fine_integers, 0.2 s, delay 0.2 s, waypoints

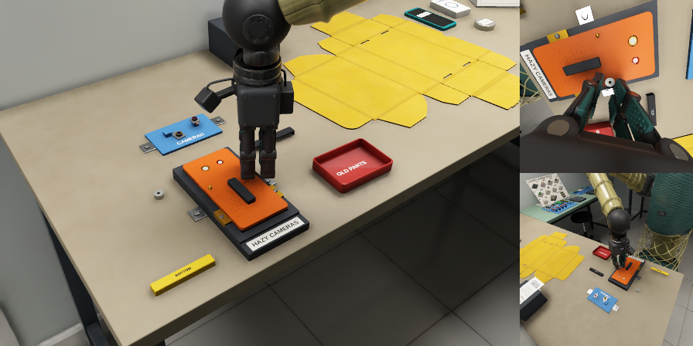R 739 35 49, 0 -1 -100, 91 -42 0, 21. Base. Camera 205 328 536, 67 -37 -64, -48 -88 1
73924,3467,4941,26405,16903,-74,2094,0,0,0

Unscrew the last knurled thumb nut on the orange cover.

73057,4399,4973,31010,4864,-73,2097,-16,1,4
